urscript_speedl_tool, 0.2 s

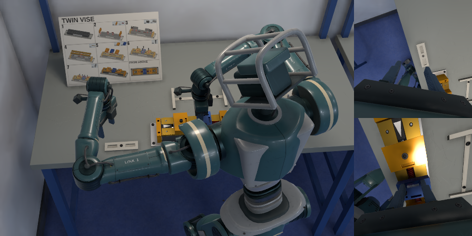R 80 1318 1153, 0 100 0, -6 0 100, 39. L -260 1233 1034, 0 100 1, 42 -1 91, 61. Base. Camera 1409, 0 75 66, 100 1 0

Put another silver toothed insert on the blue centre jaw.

speedl(in_tool([-0.002, 0.004, -0.037, 0.00, 0.00, 0.00]), a=5) # right
rq_move(164) # right
speedl(in_tool([0.000, 0.000, 0.000, 0.00, 0.00, 0.00]), a=5) # left
rq_move(114) # left
set_base([0.000, 0.000, 0.00])
